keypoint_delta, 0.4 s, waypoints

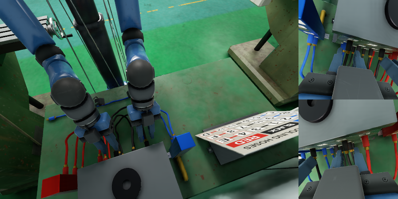R -150 465 84, 27 86 -44, -95 17 -26, 30. L -28 466 122, 3 85 -52, -93 -17 -33, 29. Base. Camera 667, -3 87 50, 100 4 0

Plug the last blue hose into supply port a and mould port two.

R449487538469504479465502504 L469493547539502497528500520
